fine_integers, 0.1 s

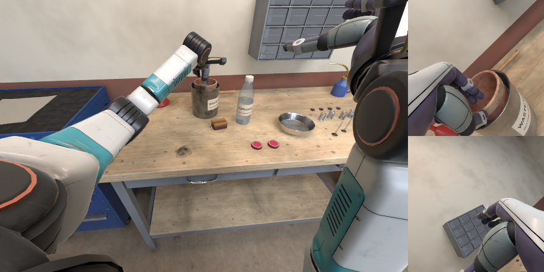R 477 109 425, 53 84 -11, 79 -44 43, 93, tips 15 -10 122, 21 103 119, 4 105 123, -13 105 119, -28 102 98. L 670 512 177, 17 12 -98, -80 -56 -21, 18, tips 15 -29 122, 23 -62 123, 6 -63 123, -8 -30 71, -17 -31 63. Camera 109 55 454, 60 49 -63, 64 -77 0
47728,10909,42494,-15619,-14045,-18070,9310,1484,-974,12204,2127,10339,11906,395,10508,12290,-1255,10538,11946,-2836,10150,9842,66990,51158,17722,-26154,13587,-1457,1795,1476,-2945,12183,2304,-6192,12273,636,-6288,12265,-826,-2951,7099,-1745,-3114,6341

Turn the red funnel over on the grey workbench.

47818,10887,42502,-15614,-14047,-18071,9310,1481,-970,12204,2128,10337,11907,393,10506,12291,-1256,10535,11947,-2837,10149,9843,66710,52032,19453,-26555,12508,-2611,1668,1476,-3145,12183,2388,-6201,12316,635,-6237,12314,-826,-3051,7399,-1722,-3125,6566
